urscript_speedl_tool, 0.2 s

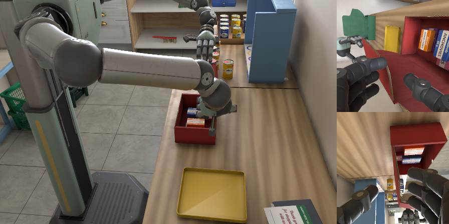R 122 620 862, 11 72 69, -99 0 15, 40, tips 0 -30 144, 23 29 146, 0 28 146, -23 28 146. L 113 608 1174, -13 45 -88, 6 89 44, 33, tips 0 24 142, 23 -17 142, 0 -27 147, -23 -26 147. Base. Camera 1642, -3 58 81, 100 5 0

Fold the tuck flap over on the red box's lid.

speedl(in_tool([0.000, 0.004, 0.022, 0.00, 0.00, 0.00]), a=5) # right
rq_move(193) # right
set_thumb([0.000, 0.053, -0.014]) # right
set_index([0.000, -0.025, -0.007]) # right
set_middle([0.000, -0.024, -0.007]) # right
set_ring([0.000, -0.024, -0.007]) # right
speedl(in_tool([-0.001, 0.050, -0.140, 0.00, 0.00, 0.00]), a=5) # left
rq_move(174) # left
set_thumb([0.000, 0.000, 0.000]) # left
set_index([0.000, -0.030, 0.012]) # left
set_middle([0.000, 0.000, 0.000]) # left
set_ring([0.000, 0.000, 0.000]) # left
set_base([0.000, 0.000, 0.00])
